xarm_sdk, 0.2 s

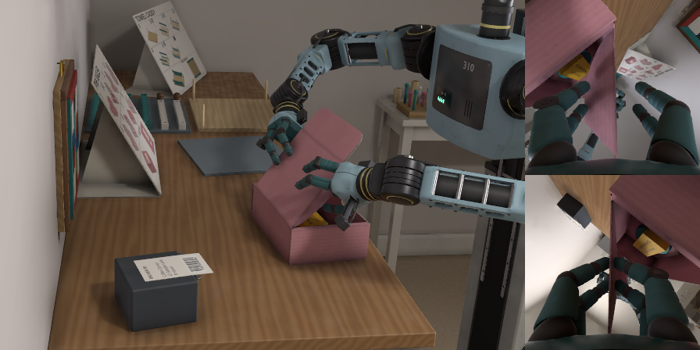R 477 -58 141, 34 87 -37, -77 2 -64, 0, tips 19 -8 128, 19 7 128, -19 9 128, -19 -9 128. L 479 122 143, 29 -88 -37, 77 -2 64, 59, tips 18 38 131, 19 -38 131, -19 -45 130, -19 38 131. Base. Camera 1061 1380 661, -33 -88 -34, -94 33 6
right.set_servo_cartesian([476.8, -58.5, 141.2, -119.9, 42.2, -42.4])
right.set_gripper_position(0)
right.move_thumb(18.6, -8.3, 127.8)
right.move_index(18.6, 7.2, 128.0)
right.move_middle(-18.6, 9.0, 128.2)
right.move_ring(-18.6, -8.9, 128.4)
left.set_servo_cartesian([478.9, 121.5, 142.7, 120.0, 42.2, 39.1])
left.set_gripper_position(452)
left.move_thumb(18.4, 37.8, 130.7)
left.move_index(18.6, -37.8, 130.9)
left.move_middle(-18.6, -44.8, 130.1)
left.move_ring(-18.6, 38.4, 131.4)
base.move(0.0, 0.0, 0.0)

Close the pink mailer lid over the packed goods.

right.set_servo_cartesian([476.7, -58.6, 139.5, -120.1, 42.0, -42.6])
right.move_thumb(18.6, 7.6, 118.9)
right.move_index(18.6, -19.5, 109.2)
right.move_middle(-18.6, -18.7, 110.2)
right.move_ring(-18.6, 21.2, 107.4)
left.set_servo_cartesian([472.6, 151.8, 152.1, 120.0, 42.3, 39.1])
left.set_gripper_position(453)
left.move_thumb(18.5, 38.0, 130.7)
left.move_index(18.6, -37.8, 131.0)
left.move_middle(-18.6, -34.8, 131.1)
left.move_ring(-18.6, 38.3, 131.5)
base.move(0.0, 0.1, 0.0)
